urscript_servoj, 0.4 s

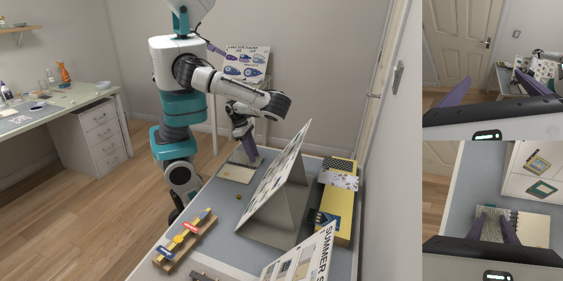R joints 69 35 -116 128 -140 92 146, 318 -188 25, 28 -25 -93, -67 -75 0, 42. L joints -20 47 68 129 -55 89 -7, 313 315 417, 55 -76 -35, -66 -65 37, 128. Torso joints 387. Base. Camera -113 -1149 704, 20 85 -49, 96 -26 -6
servoj([1.2127, 0.6074, -2.0166, 2.2374, -2.4450, 1.6075, 2.5533]) # right
rq_move(171) # right
servoj([-0.3576, 0.8202, 1.1908, 2.2491, -0.9630, 1.5485, -0.1288]) # left
rq_move(0) # left
set_torso([0.387])
set_base([0.000, 0.000, 0.0000])

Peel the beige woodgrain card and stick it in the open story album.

servoj([1.2578, 0.6164, -2.0058, 2.2703, -2.3938, 1.6128, 2.5518]) # right
servoj([-0.3570, 0.8223, 1.1925, 2.2487, -0.9613, 1.5487, -0.1267]) # left
set_torso([0.386])
set_base([0.000, 0.000, -0.0001])
